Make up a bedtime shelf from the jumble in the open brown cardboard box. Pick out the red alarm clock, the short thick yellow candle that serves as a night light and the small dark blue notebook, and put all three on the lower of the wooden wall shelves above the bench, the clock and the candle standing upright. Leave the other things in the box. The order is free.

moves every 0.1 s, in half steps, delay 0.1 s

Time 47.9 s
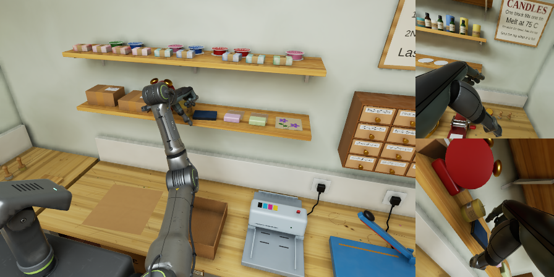C529 R486611507553580529507462592066t518498648i518612649m507552588r488548578l475546571e483649440 L284595474478565572597524508114t518513647i525376648m505376649r485375645l467377622e266589377

R436492449518502495500
R451492460512502497500
R472496476
hold
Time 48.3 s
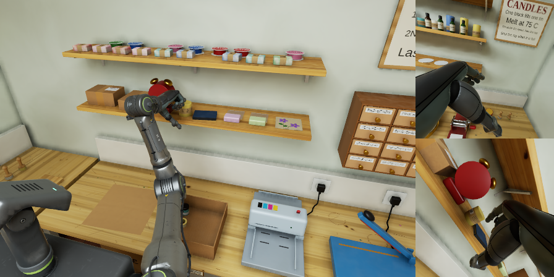C529 R476609500555574538507451587066t518498648i518612649m507552588r488548578l475546571e471658439 L284595474477565572597524508114t518513647i525376648m505376649r485375645l467377622e267589377

hold
hold
hold
hold
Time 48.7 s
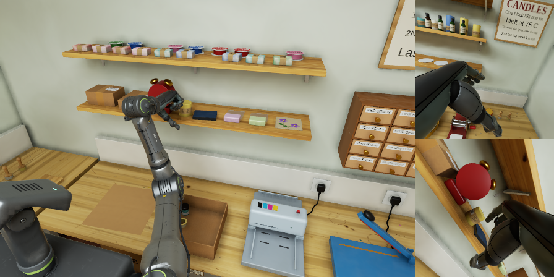C529 R475609499556574537507451587066t518498648i518612649m507552588r488548578l475546571e469658439 L284595474477565572597525508114t518513647i525376648m505376649r485375645l467377622e267589377

hold
R501496497
hold
hold
R501498497
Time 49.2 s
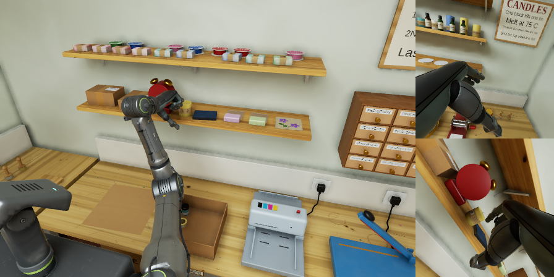C529 R475609499556574537507451587066t518498648i518612649m507552588r488548578l475546571e469658439 L284595474477565572597524508114t518513647i525376648m505376649r485375645l467377622e267589377

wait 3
R510488479511492498500
R515480461521484495500
R521474445530478494500
R524472440534474494500
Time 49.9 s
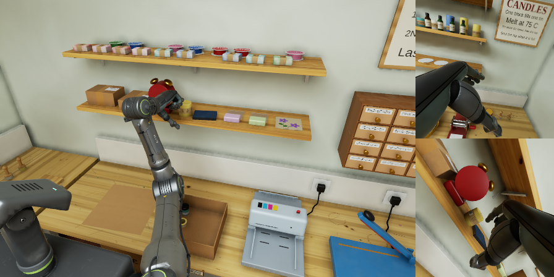C529 R476608497555572542503447585066t518498648i518612649m507552588r488548578l475546571e470660439 L284596474478565572597524508114t518513647i525376648m505376649r485375645l467377622e267589377

R523472441534474494500
R522474447531478496500
R516482463521486498500
hold
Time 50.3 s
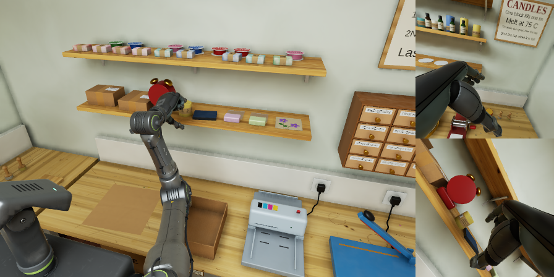C529 R479603489550560563490432573066t518498648i518612649m507552588r488548578l475546571e477667438 L284595474478565572597524508114t518513647i525376648m505376649r485375645l467377622e267589377

hold
R501496494
hold
hold
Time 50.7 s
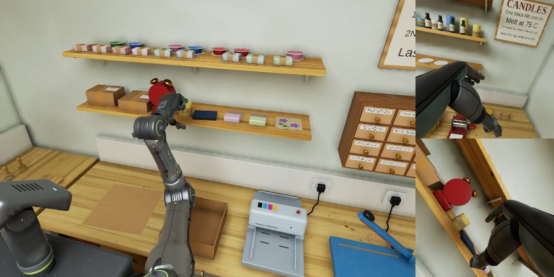C529 R479602487548557567488429569066t518498648i518612649m507552588r488548578l475546571e480668438 L284595474477565572597524508114t518513647i525376648m505376649r485375645l467377622e267589377

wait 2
R503498498
hold
R504498495
hold
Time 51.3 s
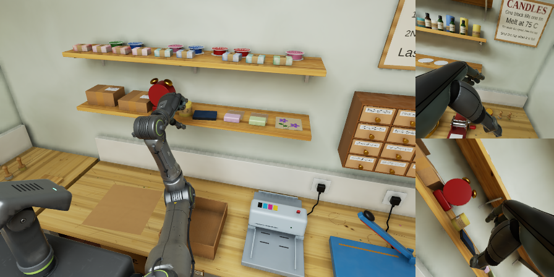C529 R480602487548557567488429570066t518498648i518612649m507552588r488548578l475546571e480668438 L284595474477565572597525508114t518513647i525376648m505376649r485375645l467377622e267589377

hold
hold
hold
hold
